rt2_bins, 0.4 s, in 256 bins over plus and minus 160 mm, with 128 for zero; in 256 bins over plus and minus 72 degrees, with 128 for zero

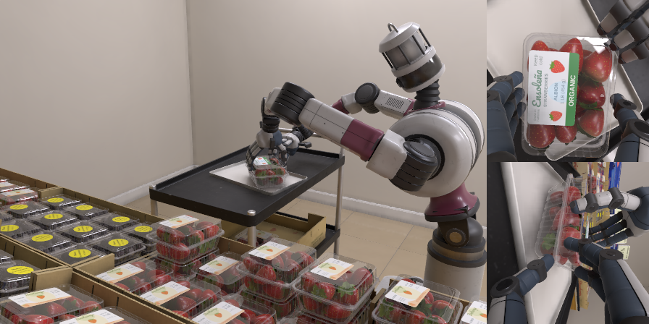R 724 -121 917, 0 96 -27, 0 27 96, 33, tips 0 -27 144, 23 4 146, 0 23 147, -23 16 146. L 708 -19 928, 22 -22 -95, -71 -71 0, 114, tips 0 67 145, 23 -65 147, 0 -65 147, -23 -66 147. Camera -102 1340 1436, 53 -79 -30, -83 -56 -1

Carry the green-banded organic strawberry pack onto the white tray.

0 128 125 131 128 129 126 219 128 127 128 128 128 128 128 129 128 128 128 128 128 128 128 128 128 128 54 128 125 128 128 130 128 128 130 128 128 129 129
